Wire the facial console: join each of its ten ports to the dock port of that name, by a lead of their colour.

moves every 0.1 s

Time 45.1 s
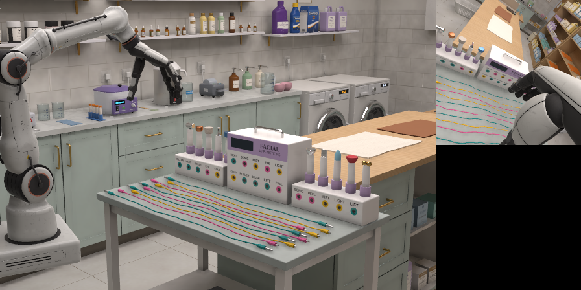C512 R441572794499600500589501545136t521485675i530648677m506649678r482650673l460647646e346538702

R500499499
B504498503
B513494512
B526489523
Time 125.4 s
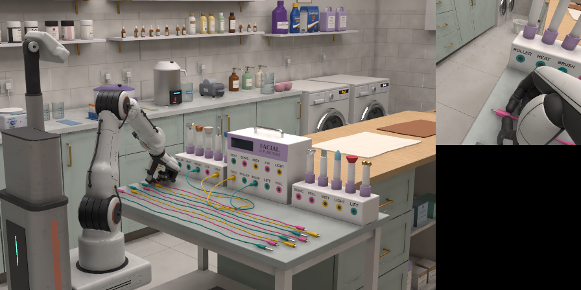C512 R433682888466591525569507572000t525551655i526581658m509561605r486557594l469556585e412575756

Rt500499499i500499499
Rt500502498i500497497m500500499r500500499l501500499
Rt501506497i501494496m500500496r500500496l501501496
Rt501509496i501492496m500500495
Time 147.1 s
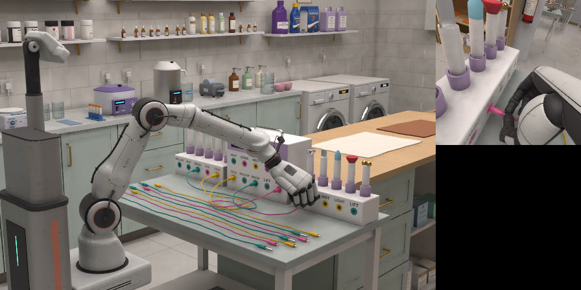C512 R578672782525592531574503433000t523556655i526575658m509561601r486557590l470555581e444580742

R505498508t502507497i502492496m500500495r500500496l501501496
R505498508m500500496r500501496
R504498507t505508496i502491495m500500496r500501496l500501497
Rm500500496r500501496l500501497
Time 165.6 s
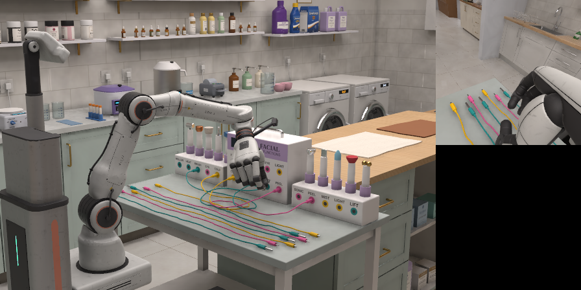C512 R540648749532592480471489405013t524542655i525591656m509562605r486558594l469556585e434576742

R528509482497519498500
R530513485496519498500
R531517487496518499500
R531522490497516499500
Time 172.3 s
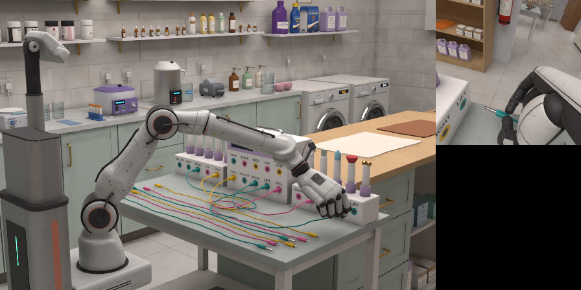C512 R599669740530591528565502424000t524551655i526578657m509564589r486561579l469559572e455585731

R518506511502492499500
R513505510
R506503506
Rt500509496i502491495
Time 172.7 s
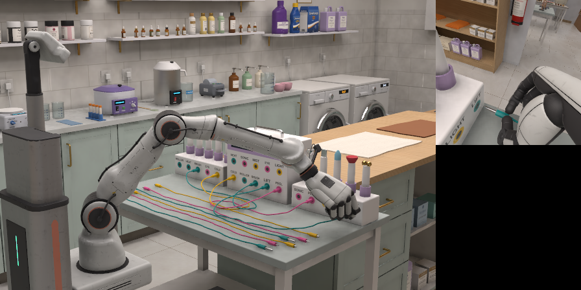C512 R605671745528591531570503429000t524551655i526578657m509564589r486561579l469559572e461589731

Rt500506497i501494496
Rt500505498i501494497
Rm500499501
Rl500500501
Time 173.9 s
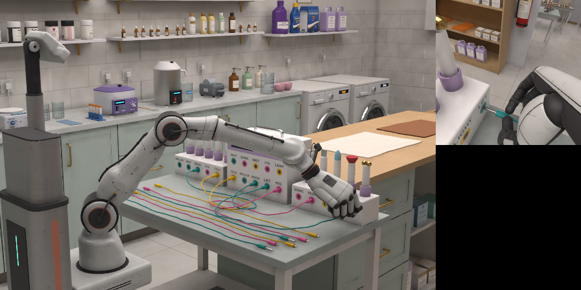C512 R607670747528590533573503432000t524551655i526578658m509564589r486561580l469559573e461590732

R502499503i501493496
R503498504
R503498505
R504498505
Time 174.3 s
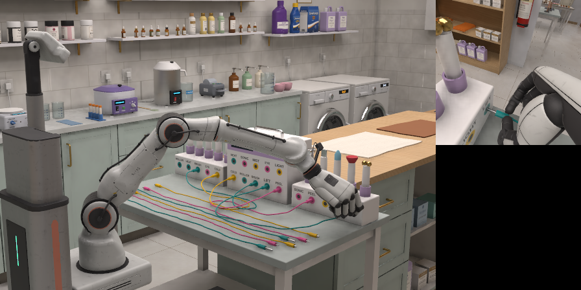C512 R609670749528590533573503432000t524551655i526578657m509564589r486561580l469559573e463591732

R503499504t501508496i502492496
hold
Rt502509495i502491495
Rt501510495i501490494
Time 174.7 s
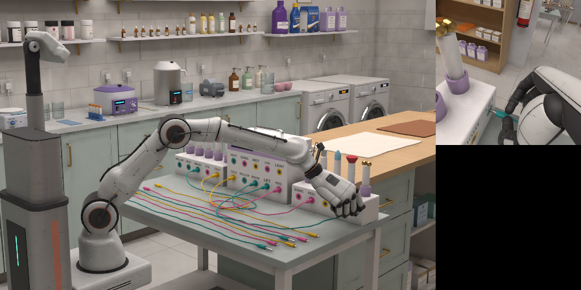C512 R610670750528590533573503432000t524551655i527578658m509564589r486561580l469559573e464592733

hold
R498498499t501505498i501495498
R497498498t501500500i501500500
Rt500499500i500501500
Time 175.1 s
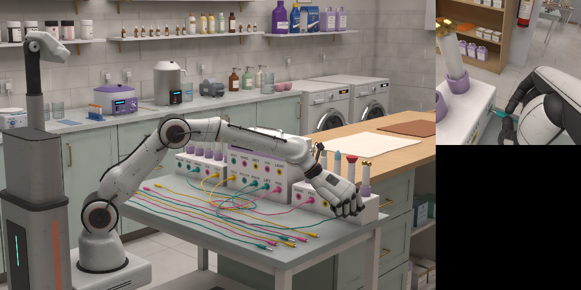C512 R610670750528590533573503432000t524551655i526578658m509564589r486561580l469559573e464592733

Rt500498500i500502500
Rt500497500i500503500
Rt500493499i499509499m500498507r500498506l501497504
R497500498t501495499i499509499m500499508r500498505l501496505
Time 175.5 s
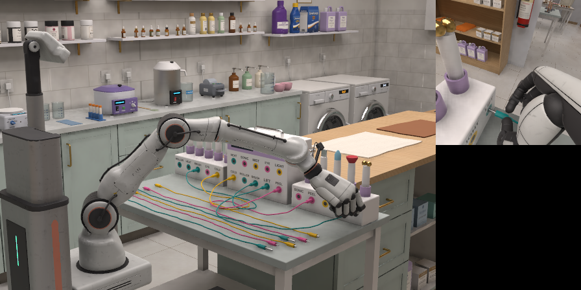C512 R610670749528590533573503432005t524547655i526583657m509563591r486560581l469558574e463592733

R493501495t501498499i499506499m500500508r500498509l501498507
R491501493t500509500i500495500m500499510r500498510l501499508
R493500495t500508500i500495500
R495501497i500495500
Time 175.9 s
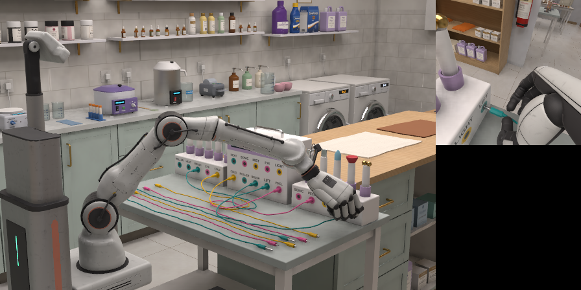C512 R607671747528590533573502432001t524551655i525584657m509561604r486557593l470555584e461590732

Rt500502500i500495500
Ri501495500
Rt500502500i501495500
Rt500503500i501494500
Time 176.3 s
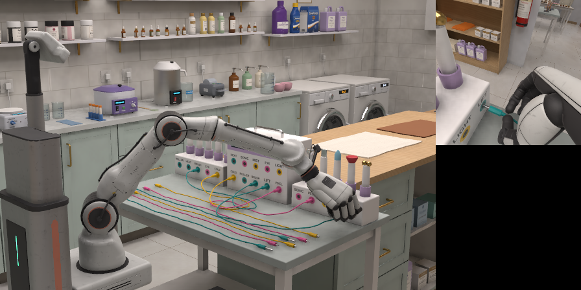C512 R607672747528590533573503432000t524553655i526580657m509561605r486557594l470555584e461590732

Rt500504500i500495500
R500498501t500504500
R502497503t500504500i500499499
R503497505t500500499i500498499
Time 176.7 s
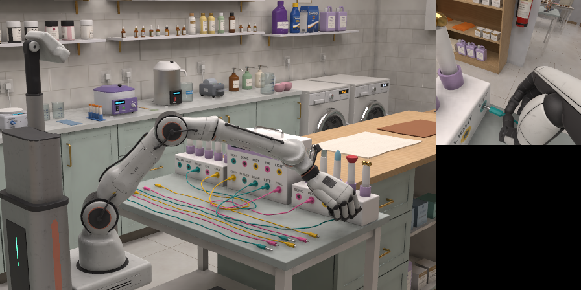C512 R607671747528590533573503432000t524556655i526576658m509561605r486557594l470555584e462590732

R503498506t501504498i501494497m500500499r500500498l500501499
R503499507t502507496i502490495m500500495r500500496l501501496
R504499507t502510495i502489494r500500496
R504499508m500500495r500500496l501501496
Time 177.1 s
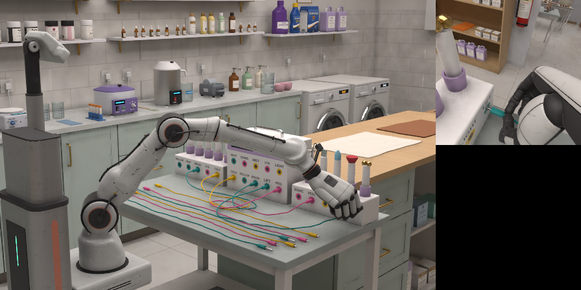C512 R609671749528590533573503432000t524555655i526576657m509562601r486557590l470556581e463592733

R505499509m500500495r500500496l501501497
R505499509r500500496l500501497
R505499510m500500496r500501496l500501497
R504499509m500500496r500501496l500501497
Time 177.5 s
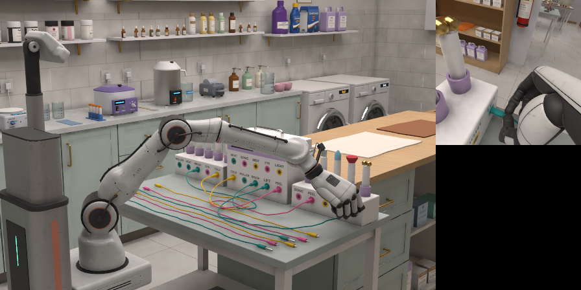C512 R610671750528590533573503431000t524555655i526576657m509562596r486557585l470557577e465593733

hold
Rm500501496r499501496l500501497
hold
hold
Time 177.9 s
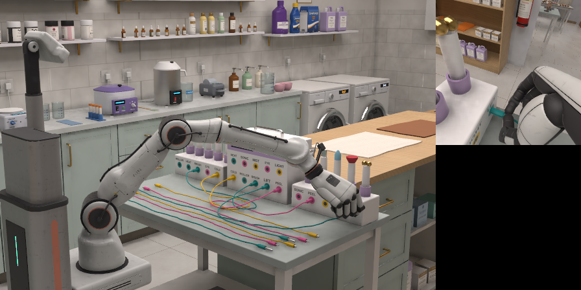C512 R610671750528590533572503431000t524555655i526576657m510563591r486558581l469559573e465593733

R499499503t501505498i501494498r500501500
R496499499t500499500i500499500m500499502r500500502l500500501
R495499497i500501500
R495498497t500498500i500502499m500500501
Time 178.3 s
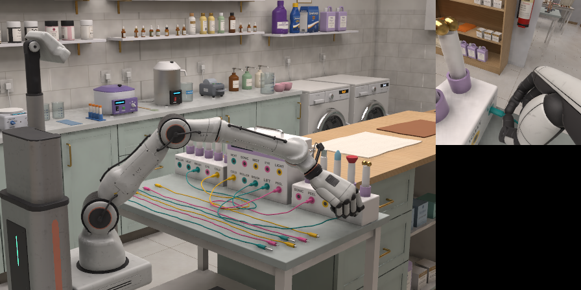C512 R610671750528590534573502432000t524555655i526576658m510562592r486558582l469559574e464592733

R493490495t500497500i500502499
R490481493t500496500i499504500m500500501r500500501l501499501
R480475496500498500500t501491500i499509500m500501505r500499503l500500503
R470477504500495500500t501488500i499512499m499500506l501498506
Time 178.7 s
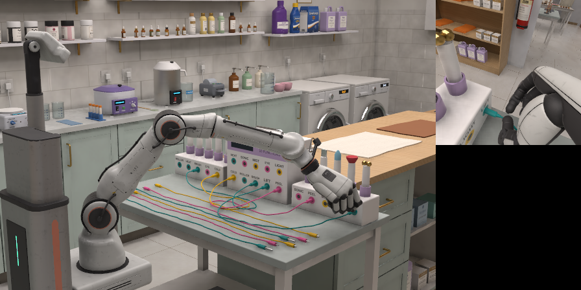C512 R605665748528590534574502433001t524550655i525582657m510562594r486558584l469558575e459588732

R461485516500491500500t501492499r500499508l500499505
R456494526500489501500m500499508l500500504
R454500532500488501500m500499507r500500506l500500502
R455500532500487501500m500500503l501500502
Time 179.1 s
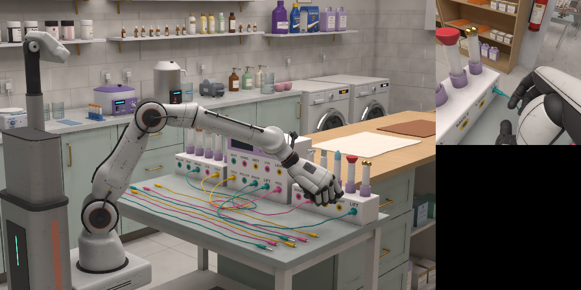C512 R590661756524590537582502442013t525542654i525591656m509561602r486557591l469558581e444578731

R454501532500487502500m500501502r500500502
R454500532500487502500l501499502
R454500532500487501500m500500502
R455500532500488501500
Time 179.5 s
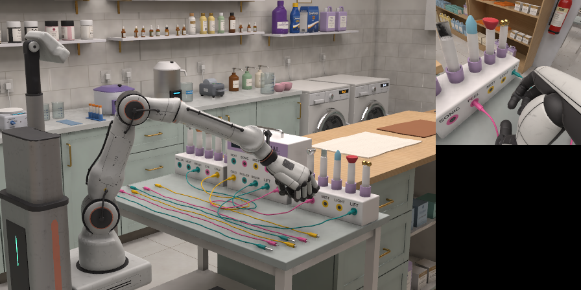C512 R568661772515590540592502460013t525542654i525591656m509562605r486557594l470556583e430573731

R454500533500488502500l500499501
R454500532500487502500
R454500532501487502500
R456500532501487501500
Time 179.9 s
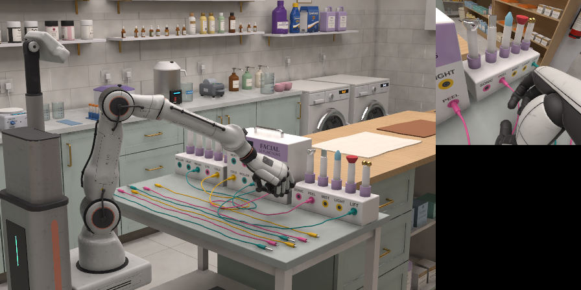C512 R550662784508591541597502475013t525542654i525591656m509562605r486557594l469555584e418570729

R455501533500487501500
R455501533500487502500
R454500533501487502500
R455500533501487502500
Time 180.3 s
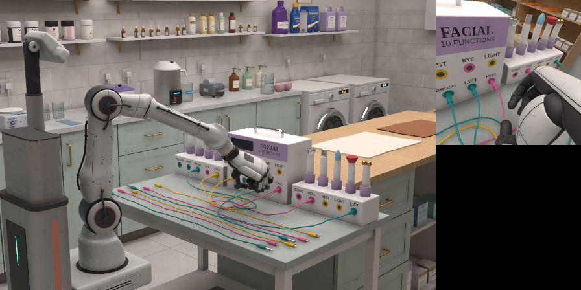C512 R528662800499591542600503495013t525542654i525591656m509562605r486557594l469555584e408568726

R455500533500488502500
R455500533500488501500
R454500533501487501500
R455500533501487502500
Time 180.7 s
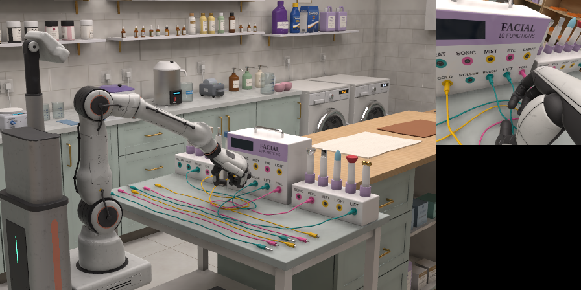C512 R509662814492591541599503513013t525542654i525591656m509562605r486557594l469555584e402568723

R455500533501487502500
R455500533500487502500
R454500533500487502500
R454499533501487501500
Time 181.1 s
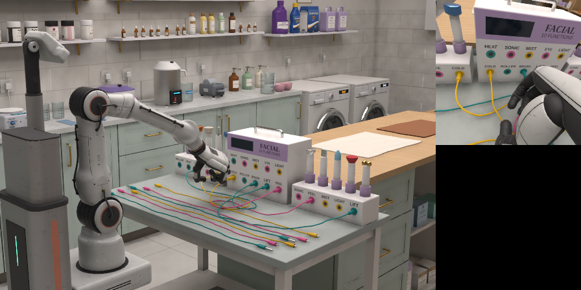C512 R489663828483591537595505531013t525542654i525591656m509562605r486557594l469555584e400568721

R455500533501488501500
R455500533501488502500
R454500534501487502500
R454500534501487502500
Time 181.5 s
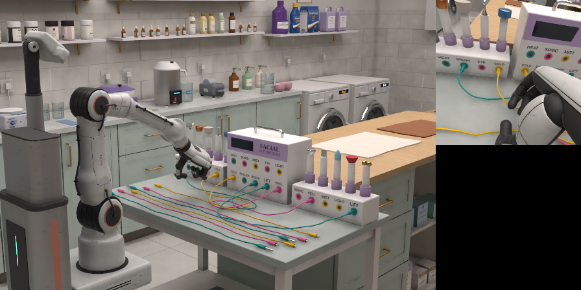C512 R469663841476591534588505547013t525542654i525591656m509562605r486557594l469555584e401568721

R454499534500487502500
R454500534500488502500
R454501534501488501500
R456503532501488501500
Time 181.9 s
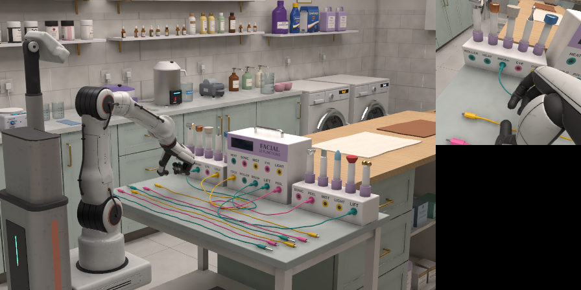C512 R449664856470591528578506562013t525542654i525591656m509562605r486557594l469555584e404568725

R463509527501490502500
R471516522501493502500
R482518515
R490515509
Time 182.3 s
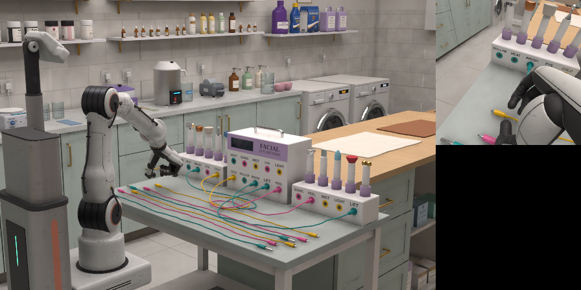C512 R436670865466591525571507570013t525542654i525591656m509562605r486557594l469555584e407569733

R496509504
hold
R500499500
hold
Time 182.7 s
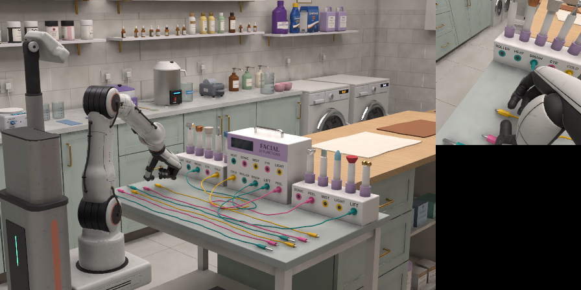C512 R435672866466591525571507570013t525542654i525591656m509562605r486557594l469555584e407569735

R500500500t500503500i500497500
R503504503t500501500i500499500
R506509506t500504499i500497499m500500498r500501498l501500499
R507513507t500503500i500497500m499500500r500501500l501500500
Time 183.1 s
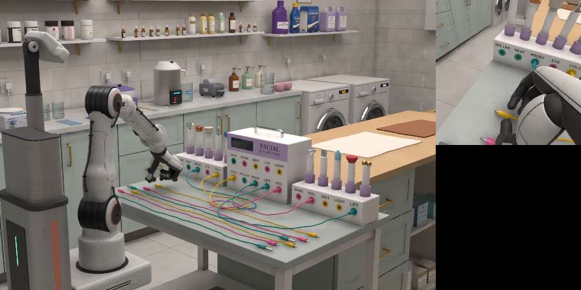C512 R437675868466590525571507570009t525545654i525589656m509562604r486557593l470555584e408569737

R506514506t500502500i500497499m500500499r500500499
R504513503t500499501i500499501m500500501r500500501l500500501
R502511501t500499500i500499500
R501507500t500503499i501496499m500500499r500500498l500500498
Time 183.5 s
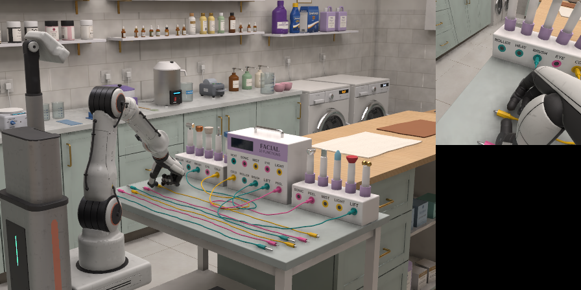C512 R438680870466590525571507570008t525545654i525588657m509561605r486557594l470555584e410570742

R500504499t500504500i501495500m500501501r499500500l501500500
R500502498t499504501r500500501l500500501
Rt500503501i500496501
Rt500503500i500495500
